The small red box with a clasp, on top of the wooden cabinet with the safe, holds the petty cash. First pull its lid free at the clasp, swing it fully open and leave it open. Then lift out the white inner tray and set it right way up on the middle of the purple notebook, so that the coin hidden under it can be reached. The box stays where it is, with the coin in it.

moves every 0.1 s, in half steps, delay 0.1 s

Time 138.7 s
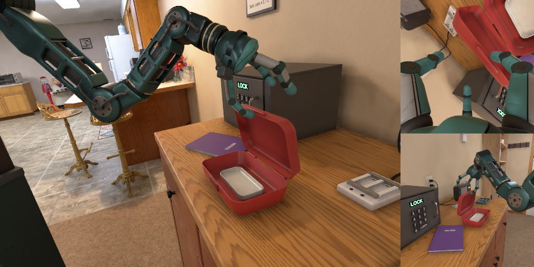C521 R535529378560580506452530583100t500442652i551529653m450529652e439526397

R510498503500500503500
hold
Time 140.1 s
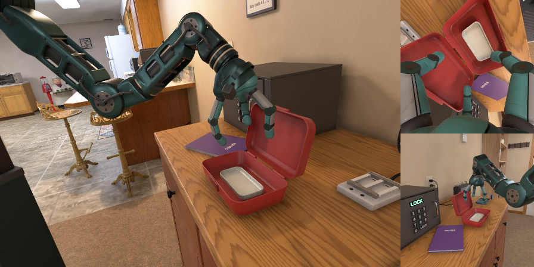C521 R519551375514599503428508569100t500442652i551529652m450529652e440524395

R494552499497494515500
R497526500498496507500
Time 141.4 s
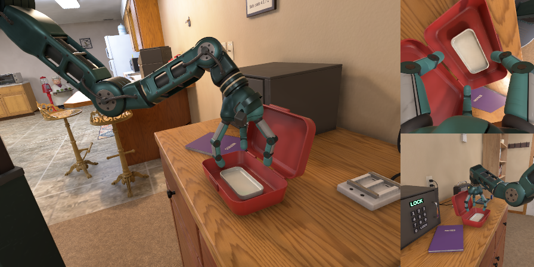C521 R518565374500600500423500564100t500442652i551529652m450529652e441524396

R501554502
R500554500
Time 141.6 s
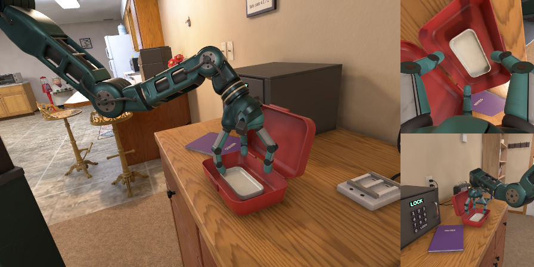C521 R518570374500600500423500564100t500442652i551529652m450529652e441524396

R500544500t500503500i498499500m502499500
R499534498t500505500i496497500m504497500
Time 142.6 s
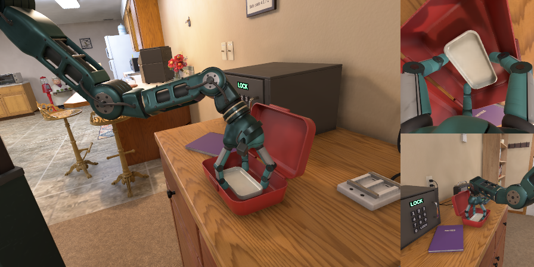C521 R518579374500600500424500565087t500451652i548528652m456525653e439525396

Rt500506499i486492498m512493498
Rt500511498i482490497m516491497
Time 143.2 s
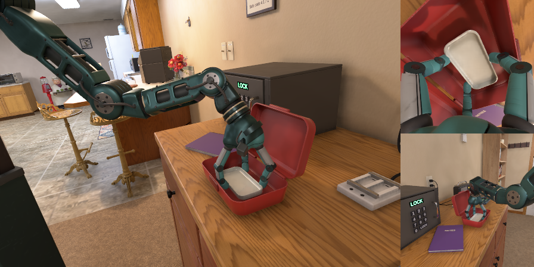C521 R518580374500600500424500565080t500455652i547527652m461522652e439525396

R500478500
R500454500
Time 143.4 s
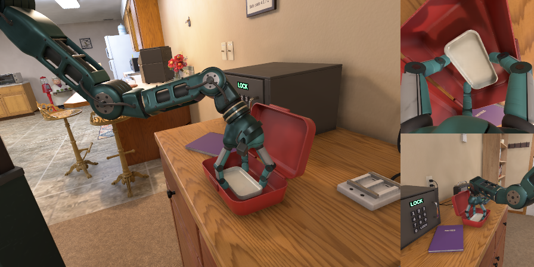C521 R518579374500600500424500565079t500455652i547527652m462522652e439525396

R498430507
R492418519500498500500
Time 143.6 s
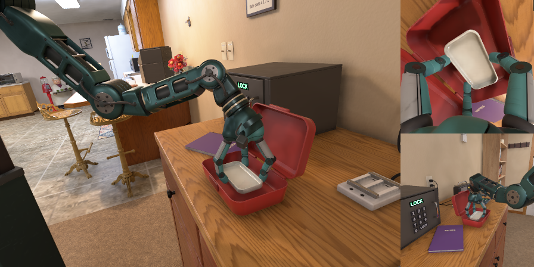C521 R518574374500600500424500565079t500455652i547527652m462522652e440525396

R479430549
R467456578500496500500
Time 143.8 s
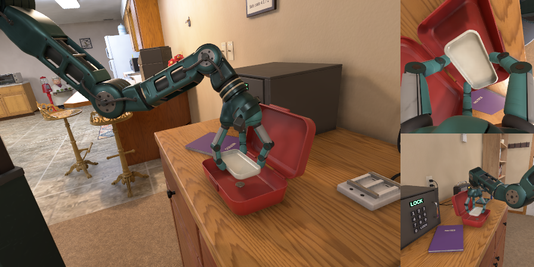C521 R517565377501600500423500564079t500455652i547527652m462522652e440525397

R459484600501496502500
R459498607501494502500
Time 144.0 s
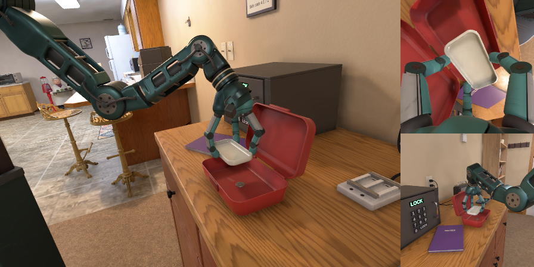C521 R513561386501600500422501563079t500455652i547527652m462522652e438527400

R462506611
R470508612500494500500
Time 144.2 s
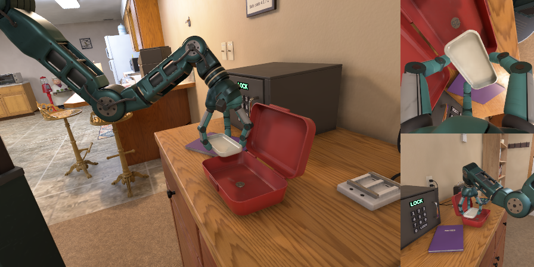C521 R509562397501600500421500562079t500455652i547527652m462522652e435529405

R481510613500494500500
R494514613501494502500
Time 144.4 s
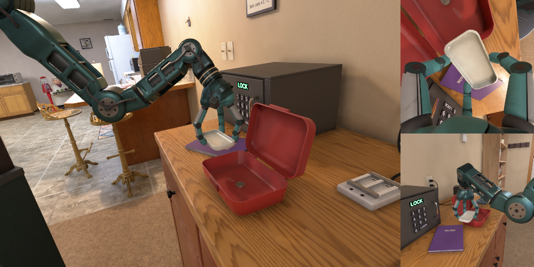C521 R506563408501600500420501560079t500455652i547527652m462522652e432531410

R508516615501494502500
R519516609500492500500
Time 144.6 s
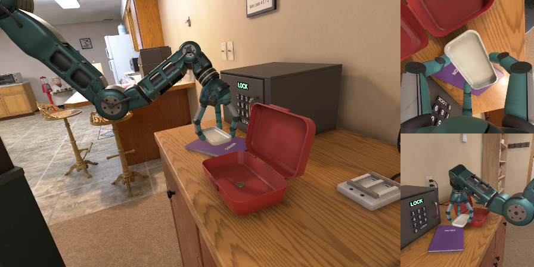C521 R506564420500600500419500559079t500455652i547527652m462522652e431531415

R523514586500494500500
R519512561501496502500
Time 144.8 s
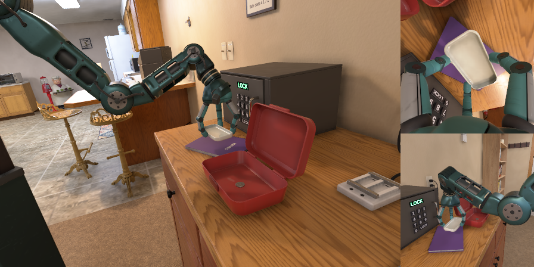C521 R508566431500600500417500556079t500455652i547527652m462522652e433529420

R513506530
hold
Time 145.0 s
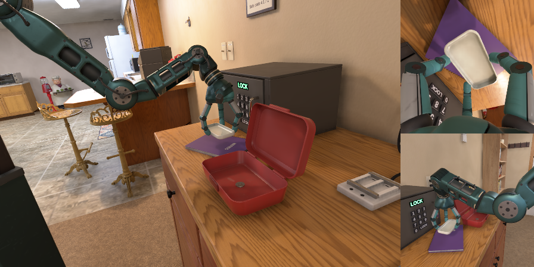C521 R510567437499600500417500555079t500455652i547527652m462522652e435527423

hold
R499498498
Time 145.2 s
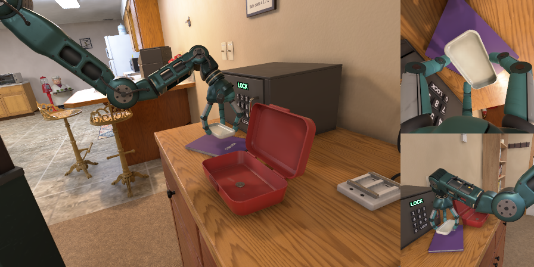C521 R510567437500600500417499555079t500455652i547527652m462522652e436526424

hold
hold
hold
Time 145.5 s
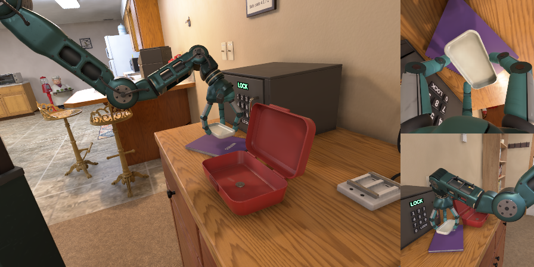C521 R510567437500600500417499555079t500455652i547527652m462522652e436526424

R497514500
R497530500
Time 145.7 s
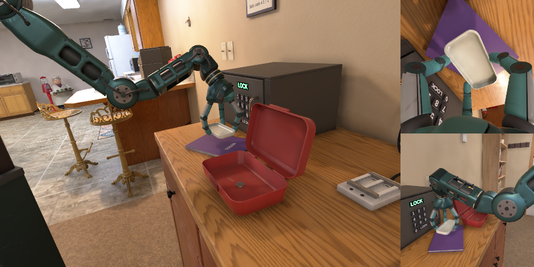C521 R510567437500600500417499555079t500455652i547527652m462522652e436526424

R496544501
R496544501
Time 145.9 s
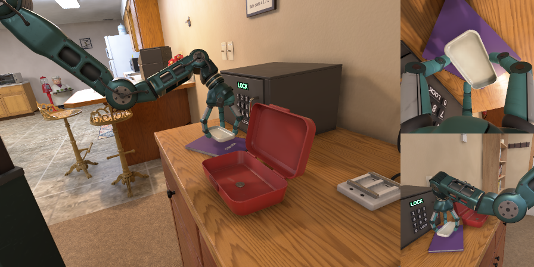C521 R510571437500600500417499555079t500455652i547527652m462522652e435527424

R496536501
R498522501
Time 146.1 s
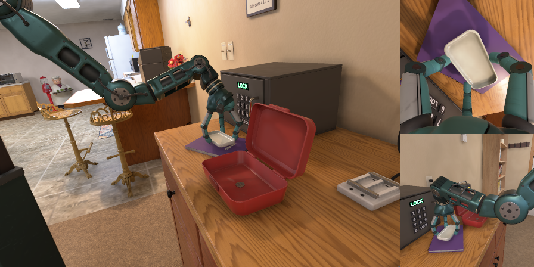C521 R510576437499600500417499555079t500455652i547527652m462522652e434527423

R500508500
hold
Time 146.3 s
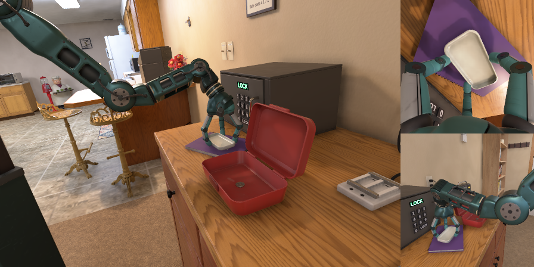C521 R510578437500600500417499555079t500455652i547527652m462522652e434528423

hold
hold
R500502500t500503501i487492500m506496500
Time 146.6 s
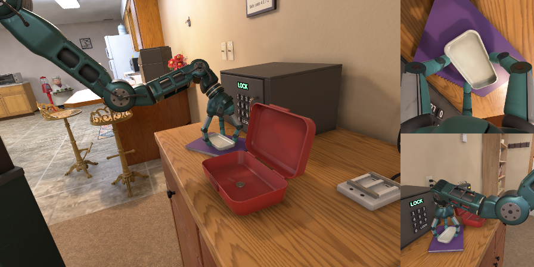C521 R509578437500600500417500555079t500455652i547527652m462522652e434528423

Rt500485504i502501503m490505504
Rt500468502i515509502m472516502
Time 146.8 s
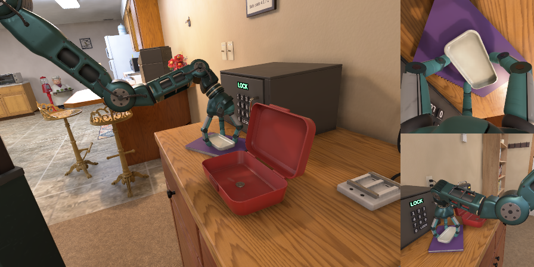C521 R510578437500600500417500555080t500455653i547527653m461522652e434528423

Rt500465499i521512500m467519499
R498494501t500475496i523513497m468518495
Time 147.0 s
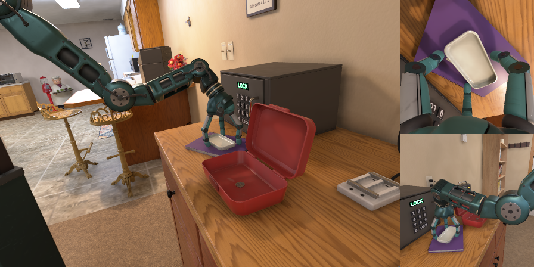C521 R510577437500600501417500555112t500433656i555532655m447531656e434528423

R498476501t500491498i515509497
R497446500t500496499i507504498m496503499
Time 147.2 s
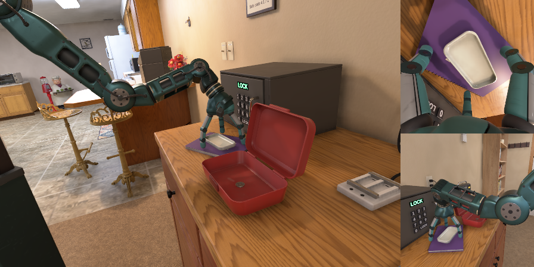C521 R509577437499600500417499555148t500418653i570540653m427542652e434528423

R493422498t500498500m502499501
R481406495
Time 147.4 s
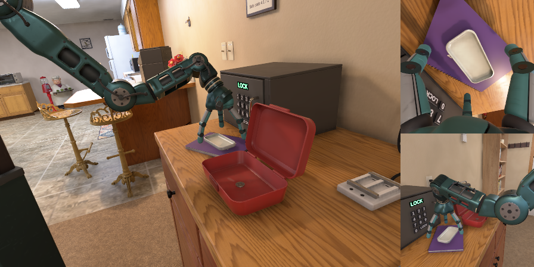C521 R509571437500600500417500555148t500416653i573542652m424544651e434528423

R472408494
R472426494i499500500
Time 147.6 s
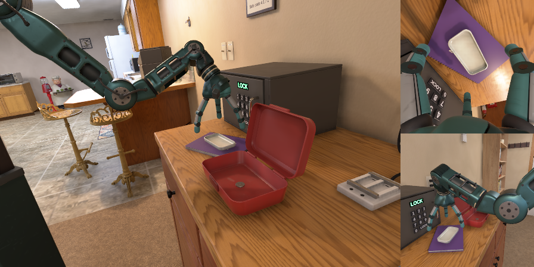C521 R507561436500600501417500555148t500415652i574542652m426543652e435527424

R481448495
R490474497
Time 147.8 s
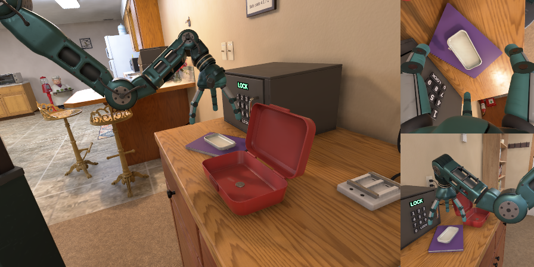C521 R504554436500600501417500555148t500415652i573542652m426543652e435527424

R497490500
hold
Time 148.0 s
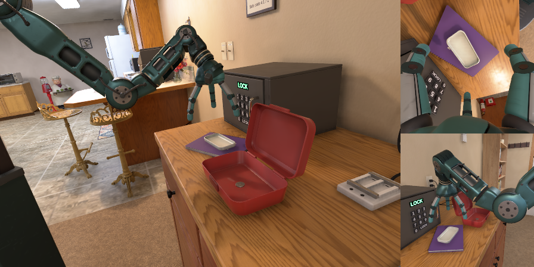C521 R503552435500600500417500555148t500415653i573542652m426543652e435526424

R500500500
hold
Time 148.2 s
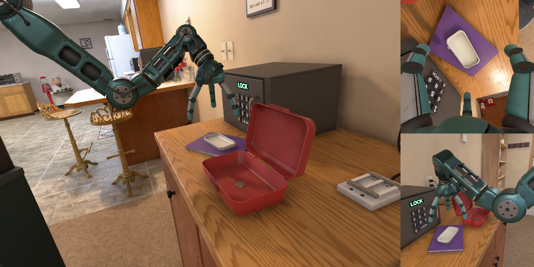C521 R503551435500600500417500555148t500415653i573542652m426542652e435526424

hold
hold
